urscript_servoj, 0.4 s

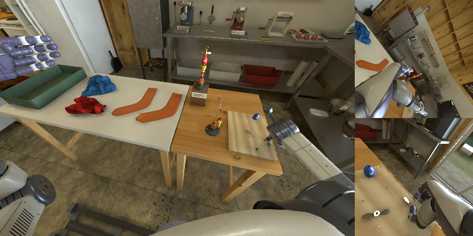R joints -28 49 26 120 16 -96 103, 348 -572 832, 22 -2 -97, -11 -99 0, 10, tips 17 29 107, 17 65 108, 7 43 74, -10 40 66, -21 39 59. L joints 48 21 17 119 83 -92 93, 479 182 1299, -4 -100 7, -98 5 20, 96, tips 15 12 123, 21 -106 124, 4 -106 125, -13 -107 122, -28 -104 102. Torso joints 675. Camera 127 -22 1386, 66 -19 -73, -27 -96 0
servoj([-0.4873, 0.8620, 0.4452, 2.0902, 0.2797, -1.6784, 1.7977]) # right
rq_move(228) # right
set_thumb([0.017, 0.029, 0.107]) # right
set_index([0.017, 0.065, 0.108]) # right
set_middle([0.007, 0.043, 0.074]) # right
set_ring([-0.010, 0.040, 0.066]) # right
set_little([-0.021, 0.039, 0.059]) # right
servoj([0.8408, 0.3660, 0.2960, 2.0850, 1.4402, -1.6019, 1.6186]) # left
rq_move(0) # left
set_thumb([0.015, 0.012, 0.123]) # left
set_index([0.021, -0.106, 0.124]) # left
set_middle([0.004, -0.106, 0.125]) # left
set_ring([-0.013, -0.107, 0.122]) # left
set_little([-0.028, -0.104, 0.102]) # left
set_torso([0.675])

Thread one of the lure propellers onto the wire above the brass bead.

servoj([-0.4695, 0.8515, 0.4011, 2.0528, 0.2519, -1.6434, 1.8073]) # right
rq_move(230) # right
set_middle([0.007, 0.043, 0.075]) # right
set_ring([-0.010, 0.040, 0.065]) # right
